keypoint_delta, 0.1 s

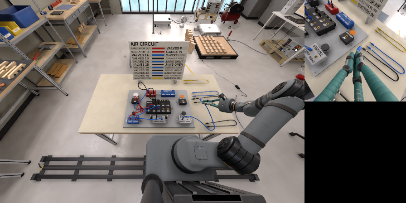R 432 709 449, -45 68 58, 11 -59 80, 7. Base. Head 0 57. Camera 841, 0 84 54, 100 0 0

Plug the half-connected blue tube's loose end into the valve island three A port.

R518515487501496506499504495 B500500500
